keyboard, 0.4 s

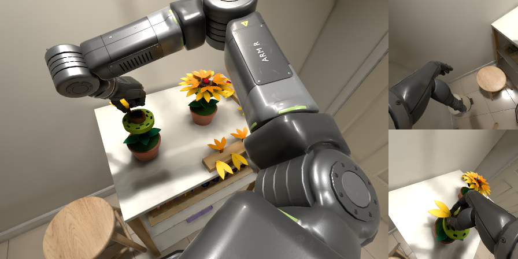R -182 367 413, -13 98 14, 60 -4 80, 3, tips 15 33 124, 16 58 126, 6 44 72, -10 40 64, -22 39 58. L -467 269 3, 0 100 1, 60 0 -80, 96, tips 15 12 123, 21 -106 124, 4 -106 125, -13 -107 122, -28 -104 102. Base. Head -47 46. Camera 1364, 3 74 67, 100 -4 0

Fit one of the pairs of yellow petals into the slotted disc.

R> f6 x2
